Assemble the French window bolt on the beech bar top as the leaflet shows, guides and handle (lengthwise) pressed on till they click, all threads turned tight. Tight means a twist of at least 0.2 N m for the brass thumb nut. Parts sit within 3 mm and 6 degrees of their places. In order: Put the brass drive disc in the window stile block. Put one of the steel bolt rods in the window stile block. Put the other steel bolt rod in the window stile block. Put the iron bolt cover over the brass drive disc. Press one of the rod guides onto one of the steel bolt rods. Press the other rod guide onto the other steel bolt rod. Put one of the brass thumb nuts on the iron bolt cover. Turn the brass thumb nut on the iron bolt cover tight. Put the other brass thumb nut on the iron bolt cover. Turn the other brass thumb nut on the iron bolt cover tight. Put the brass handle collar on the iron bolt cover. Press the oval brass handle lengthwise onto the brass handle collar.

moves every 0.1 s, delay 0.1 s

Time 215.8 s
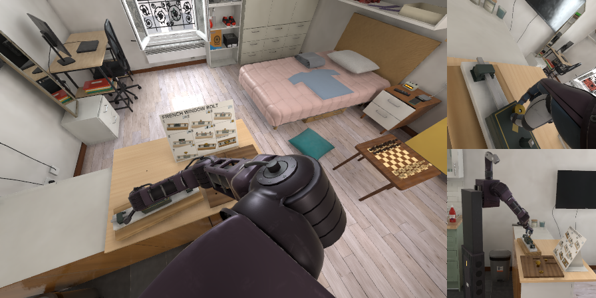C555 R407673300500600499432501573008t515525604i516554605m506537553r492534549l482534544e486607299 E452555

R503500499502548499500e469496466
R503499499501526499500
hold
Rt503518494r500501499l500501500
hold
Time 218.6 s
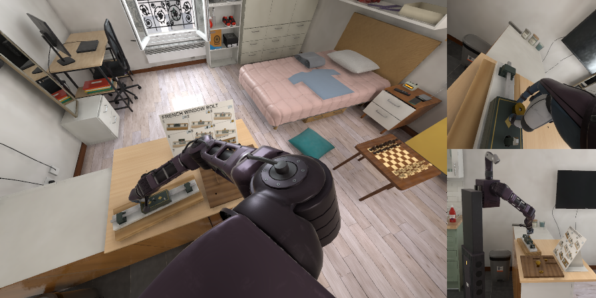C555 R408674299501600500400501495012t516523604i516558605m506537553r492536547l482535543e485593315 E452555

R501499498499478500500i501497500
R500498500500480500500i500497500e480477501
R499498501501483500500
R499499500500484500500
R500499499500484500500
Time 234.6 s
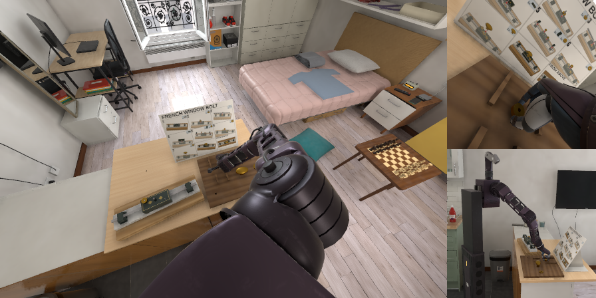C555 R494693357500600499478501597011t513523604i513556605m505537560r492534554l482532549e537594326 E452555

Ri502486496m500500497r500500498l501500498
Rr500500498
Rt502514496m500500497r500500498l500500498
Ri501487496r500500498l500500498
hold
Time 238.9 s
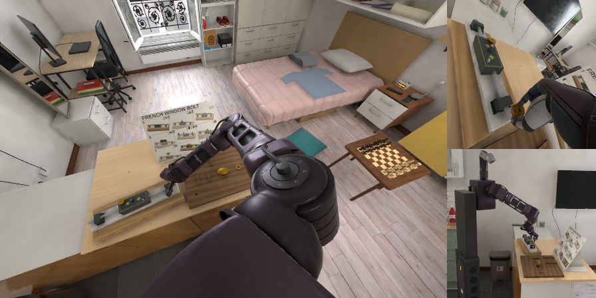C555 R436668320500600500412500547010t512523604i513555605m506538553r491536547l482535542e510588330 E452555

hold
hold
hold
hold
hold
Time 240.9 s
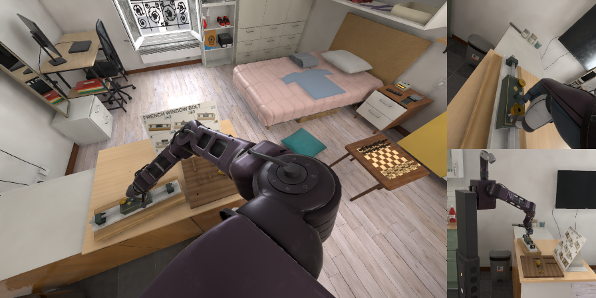C555 R406668302501600500400501503010t513523604i513555605m506538553r491536547l482535542e480584319 E452555

Re504505500
Re510512500
Re514519498
R500499499e516522496
Re516523493
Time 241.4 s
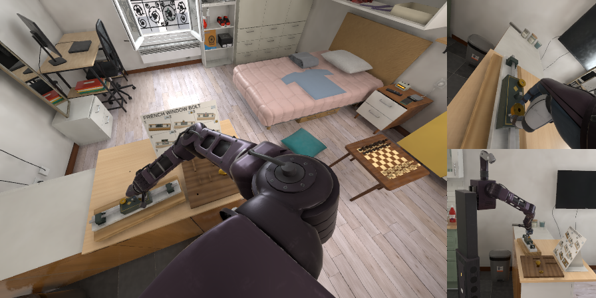C555 R406668302501600500400501503010t513523604i513555605m506538553r491536547l482535542e484590318 E452555

Re516524491
Re515524489
Re514524487
Re512523484
Re510520484
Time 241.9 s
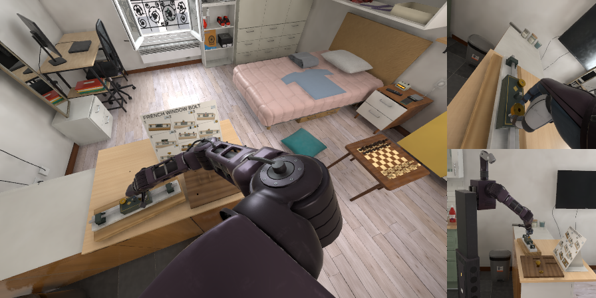C555 R406668302501600500400501503010t513523604i513555605m506538553r491536547l482535542e491601312 E452555

R500500499
hold
hold
hold
R500500499
R500502499
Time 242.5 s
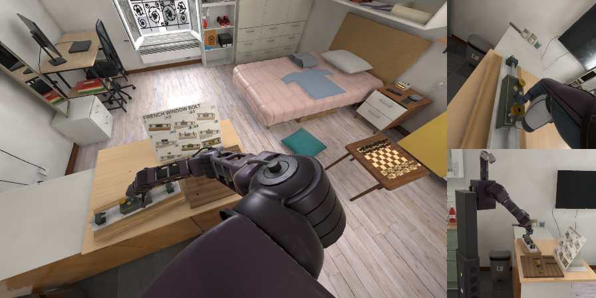C555 R406668302501600500400501503010t513523604i513555605m506538553r491536547l482535542e492604310 E452555

R501504499
R501506498
R500506498
R500506498
R500506498
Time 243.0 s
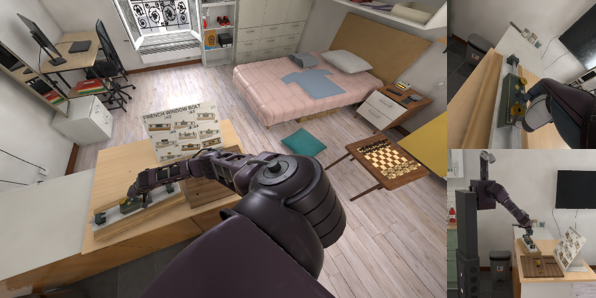C555 R406671302501600500400501503010t513523604i513555605m506538553r491536547l482535542e492604309 E452555

R500505499
R500503499
R500501499
hold
hold
R500500498500519500500t501518494i503483494
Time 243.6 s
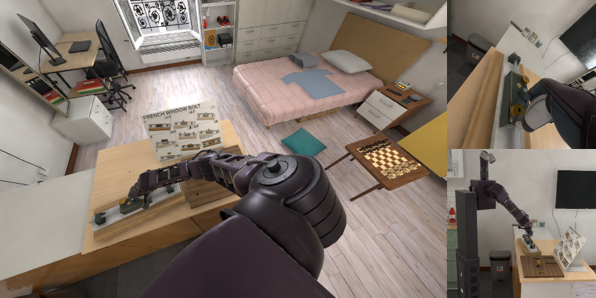C555 R407672302501600500400501503010t513523604i513555605m506538553r491536547l482535542e492605308 E452555

R500499498500539501500t501520494i503482494
R500499498500551501500t502520493i503481493
R499499499501553501500t504520493
R499499499501553500500
R500500498501552499500e470497468
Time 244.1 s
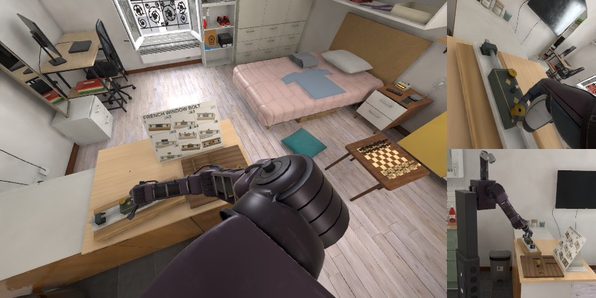C555 R406673302500600499424500565010t511524604i513555605m506538553r491536547l482535542e490614291 E452555

R500500498500552499500e461484478
R499499499501545500500t504515496i503485496e459476488
R500499499501511500500t501505499i501495499e486487509
R500499499501472500500t500499500i500501500
R500499500500448500500t501498500i499502500
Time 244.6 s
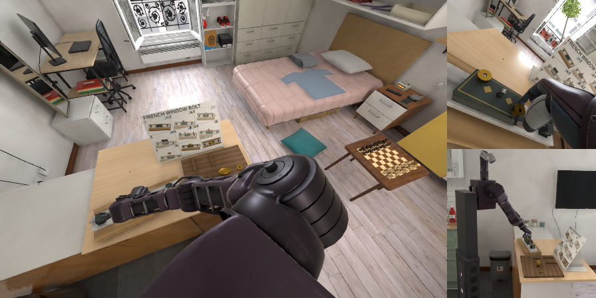C555 R407673302500600500468500595011t510524604i513556605m506538553r491536547l482535542e481609291 E452555

R501500500500442500500e530496544
R500500500500441500500
R500500499500441500500i500499500
R500499499500448500500
R500499499499457500500e492472528
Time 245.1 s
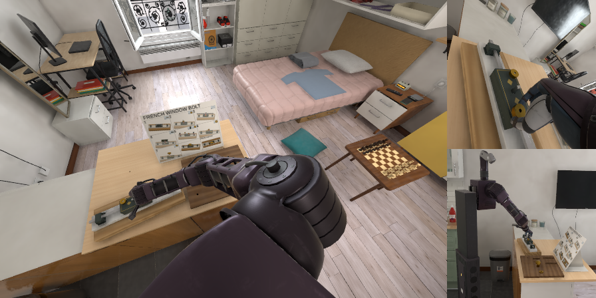C555 R406673301500600500404500528014t511521604i512558605m506538553r491536547l482535542e490603309 E452555

R500499499499462500500
R500499501499466500500
R500498502500469501500
R499498502500472501500
R499498501500472500500
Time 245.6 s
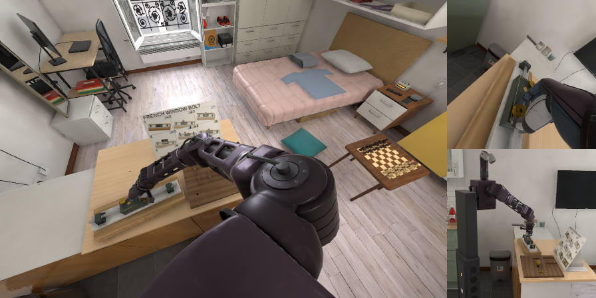C555 R407673301500600500405500470014t511521604i512557605m506538553r491536547l482535542e483592315 E452555

R499498498500474500500t502504500i501495500m500499509r500498509l501498508
R500499497500478501500t502502500
R500499498500491501500t501500500i500499500
R500500499500508500500t500509498i501492498r500500501l500500501
R500500499501521499500t501517495i502485495m500500498r500500497l500500498
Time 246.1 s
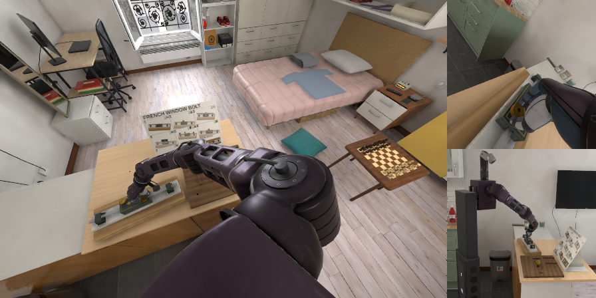C555 R407672302500600500418499443013t512520605i513556606m506536562r491534556l482533550e481595311 E452555

R500500499501526500500t502522493i503480493
R501500498500527500500m500500497l501500498e506492511
R501499498499527500500t503521493i503480492m500500497r500500498l501500498
R500499497499529500500r500500498
R500499498500530501500t505521493m500500497r500500498l500500498
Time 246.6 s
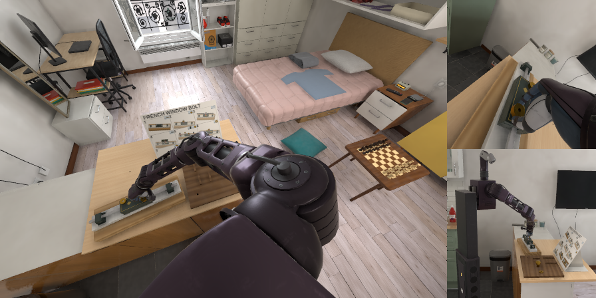C555 R407673302501600500402501482010t510523604i512554605m506537558r491534552l483533547e485593315 E452555

R500499498500530501500
R500499499500537500500m500500497r500500498l500500498
R500499499500549500500e502525473
R500499499501560500500
R500499499501563500500t506521493m500501499r500501498l500501499
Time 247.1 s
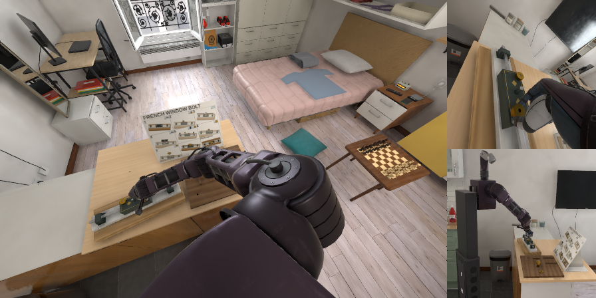C555 R406673302500600499410500545010t510523604i513554605m506537554r492533549l482533544e488605305 E452555

R500499498500564500500e469508453
R500500497500563499500t505520494i503482494e456490457
R499499498501535499500t502510498i501491498r500500501e467483484
R500499498501491499500t500499500i500500499m500499500r500499501l500499501e497488518
R501499499500457499500t501497500i500501500
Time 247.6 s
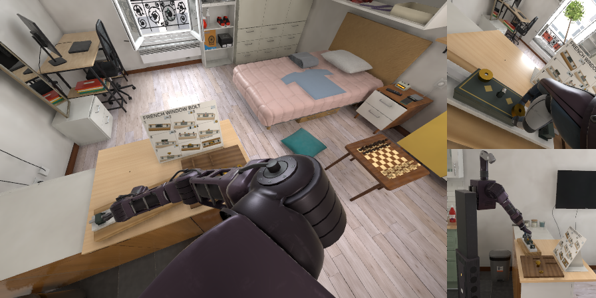C555 R406673302499600500472500596011t508523604i512555605m506538553r492534548l482534544e477603295 E452555

R502500499500443499500t501497500i500502500
R502500499500440500500
R501500498500440500500
R501500498500446500500t501500500m500500503r500500501l501500501
R500500499499455500500t502501500i500501500m500500505r500500503l501500503e493472523
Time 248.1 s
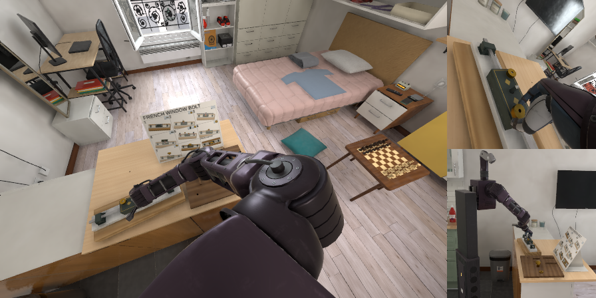C555 R406673301500600501406499535015t510519604i512557605m506537553r492533549l482533545e486598312 E452555

R501500499499463499500m500500505
R500499499499467499500r500500503l500500502
R500499500500475500500r500500503l500500501
R498497503501483501500t501500500m499500502l500500501e486484500
R499498502501486500500l500500501e502504499
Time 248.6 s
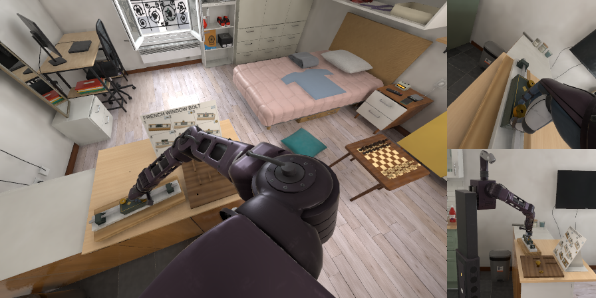C555 R407673301500600500402500480015t511520604i512558605m506536559r492533554l482533548e478585316 E452555

R500498499500486500500m500500502r500501501l500500501
R501499499499486500500m500500502l500500501
R500499499500486500500
R500500499500485500500
R500500498500485500500i500498500r500500501l500500501e501513489
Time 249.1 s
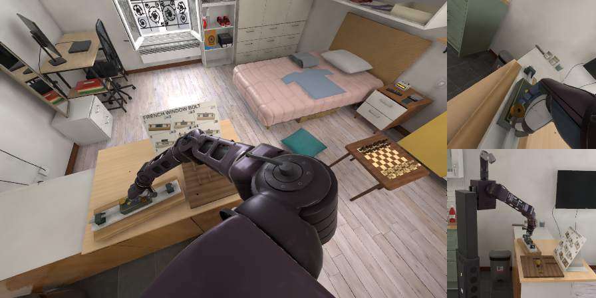C555 R406672302500600500409500458015t512520604i513558605m505536562r492534555l482533549e480591314 E452555

R500500498500485500500t500504500i500494500
R500500498501485500500
R500500499501494500500t500499500
R500500499501508500500t500508498i501491497r500500499l501500499
R500500500500519500500t501516496i503484495m500500498r500500497l501500498
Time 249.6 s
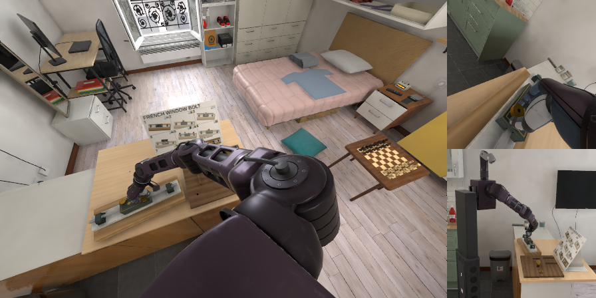C555 R406673302500600500418500443013t513520605i512555606m505536562r492534556l482533550e480594311 E452555

R501500500500524500500t502522493i504480492m500500497
R501499499500524500500r500500497l500500498e503489513
R501499498500524500500t502521493i502480492m500500497l500500498
R501500497499525500500t503520494i501479492r500500498
R500499498499526500500t505520494m500500497r500500498l501500498
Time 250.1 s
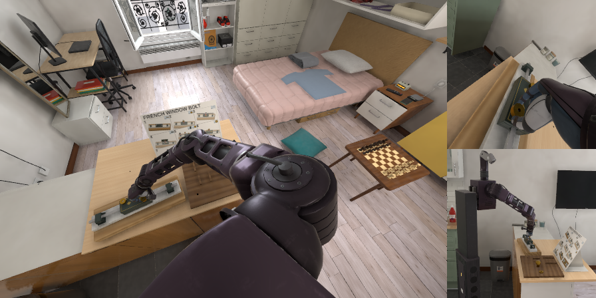C555 R407673302500600500403501477010t510523604i513554605m505536558r492534552l482533547e483590316 E452555

R500499499500527500500
R500499499501527501500t507520493i504480492m500500497r500500498l500500498
R500499499501535500500
R500500499500548500500e504526473
R500499498500559500500m500501499r500501498l500501499
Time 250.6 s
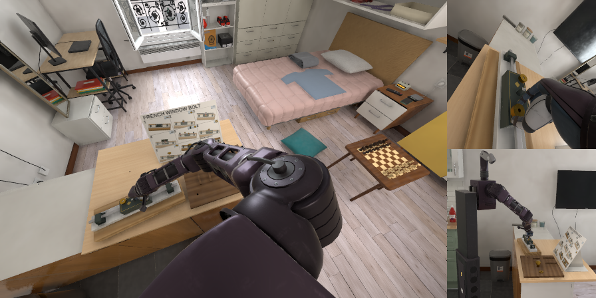C555 R406673302500600500404501527009t511523604i516554606m505536554r492534549l482533544e488602309 E452555

R499499497501563500500e481516457
R499499497501563500500
R500500497500563500500t508520494m500501499r499501499l500501499e457493456
R500499497500549500500e460485467
R499498497501526499500
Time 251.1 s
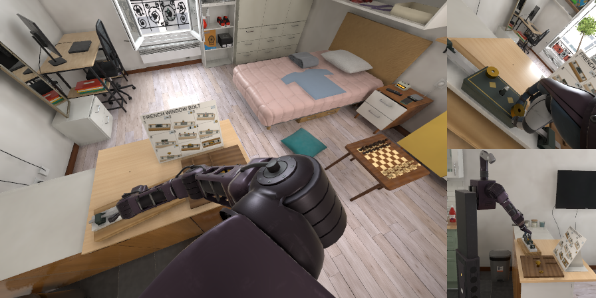C555 R406673302499600499473500596010t510523604i517553605m505538553r492535547l482535543e474604291 E452555

R499499497t509521493r500501500
hold
hold
R500500499500500500500t510521493
hold
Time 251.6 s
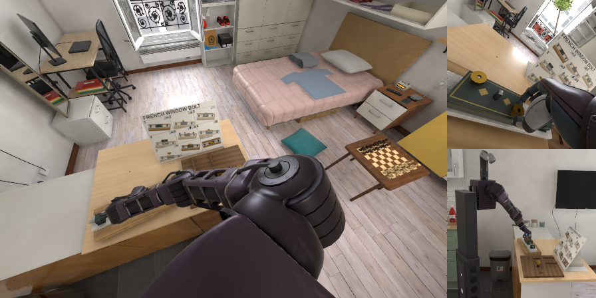C555 R406673302499600500486499599010t511523604i517553605m505538552r492536547l482535543e472603289 E452555

hold
hold
R498499497499478499500t506517495i499483494e511498523
R497499496499456499500t502507498i500494498
R499499496499443499500t499499500i501501500e529494550
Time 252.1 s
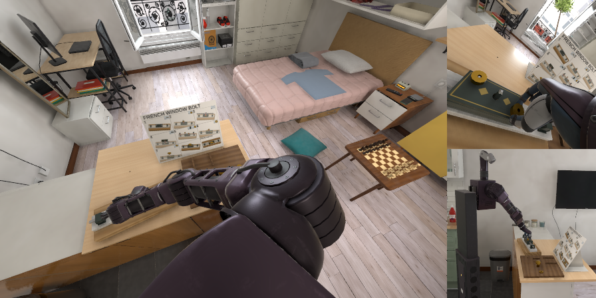C555 R407673303500600501469499595011t516522604i514554605m505538552r492536547l482535543e477603297 E452555

R500499496499441500500t498497500i503502500e526489546
R500499497500440500500e519483541
R501500498500442499500
R501500498499449499500
R501500499499456500500e489470518
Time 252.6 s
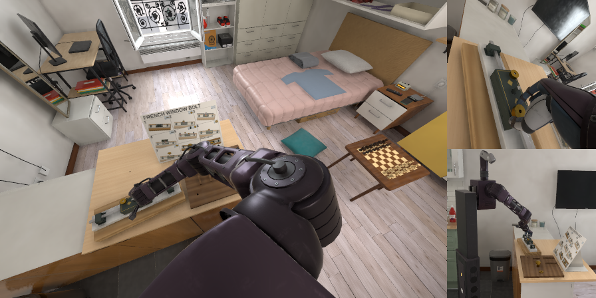C555 R406673301500600501404500528015t514519604i516556606m505538552r492536547l482535543e484594314 E452555

R501500498499462500500m500500501
R500499499499471500500t499500500i498501500m500499504r500499504l500499501
R498498501500481500500m500500505r500499503l500498505
R498498502501489501500t499501500i498502500m500500505
R499498501500491501500i498501500m500500505r500498503l500500502e476479488
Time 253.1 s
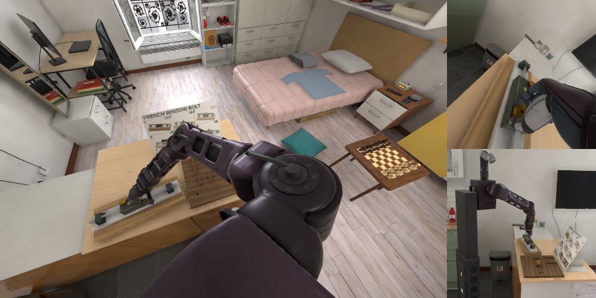C555 R407673301500600500402500478015t513519604i515557605m505538557r492535550l482533546e473580315 E452555

R499497500500490501500m500499504l501500501e482486489
R500497499500489499500m500499502l501500501e491495494
R501500499500490499500r500500501
R501501499500491499500t500502500r500501501l500500501
R501500499500490500500l500500501
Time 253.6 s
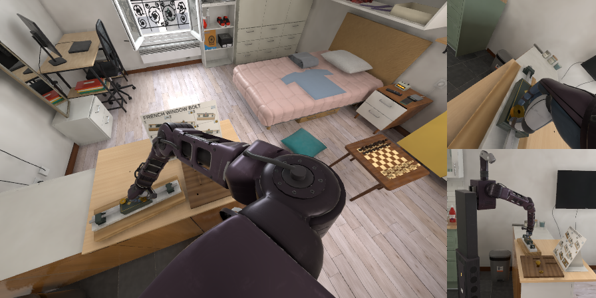C555 R406673302499600500408499462015t513519604i513558605m505537561r492533553l482533548e468577312 E452555

R500499498500490500500r500501501
R500499498500490500500r500500501
R500500499500489500500i500495500m500500502r500500502l500500501
R500500499501488500500
R501500499501495499500i500494500m500500501e503506500
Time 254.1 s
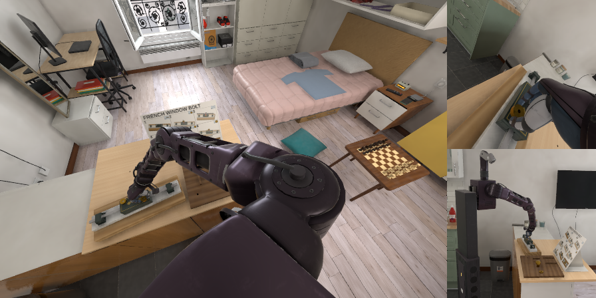C555 R406673301499600499416499446013t513520605i513556606m505536562r492534555l482533549e467579309 E452555

R500500499500520499500t500504499i500497499
R500500499500545500500t500512497i501490496m500500498r500500498l501500499
R500499499500559501500t502520494i503483493m500500497l501500498
R500498498500562501500t503522493i503481493r500500497e521519510
R500498498500563500500m500500497l500500498e524536500
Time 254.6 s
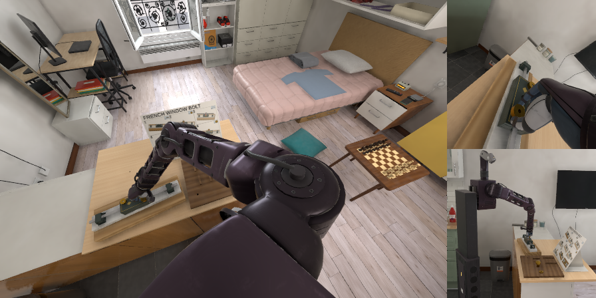C555 R406673301499600500400499497010t511521604i513553605m505537560r492534554l482533548e473580314 E452555

R501498499500562499500t505522493i503483494m500500497r500500498l500500498
R501499498500563499500i503482493r500500498
R501499498501563500500m500500497r500500498l501501498e484520461
R500498497501562500500e479518452
R500499497500548500500t503513497i502487496m500500499r500500499l500500499
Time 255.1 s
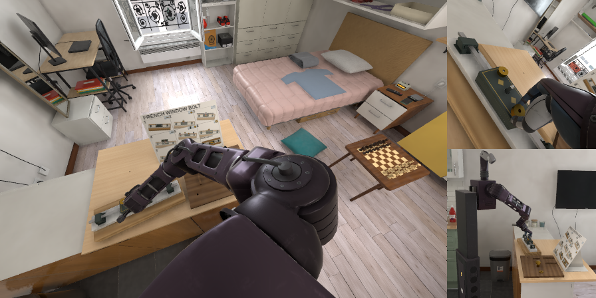C555 R406673302500600500448500585010t512523604i513553605m506537556r492534551l483534545e472594301 E452555

R501499497500508499500t501503499i501497499m500500501r500500501l500499501e503511490
R501499497500468500500t500498500i500501500m500500502
R501499498500446500500t500496500i500502500l500500501
R501499498500441500500
R500500498500440500500e515480535
